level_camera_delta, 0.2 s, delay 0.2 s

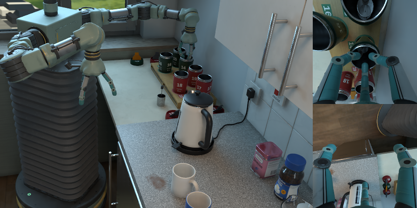R -203 703 1251, 0 100 0, 40 0 92, 142, tips 0 -82 147, 71 41 147, -71 41 147. L 232 828 1966, 0 100 0, 68 0 73, 23, tips 0 19 147, 18 -10 147, -17 -9 147. Base. Camera 1827, 3 51 86, 100 -6 0

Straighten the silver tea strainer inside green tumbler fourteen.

R500500500500500500500 L500497500500500500507t500501500i507495502m498499500 B500500500
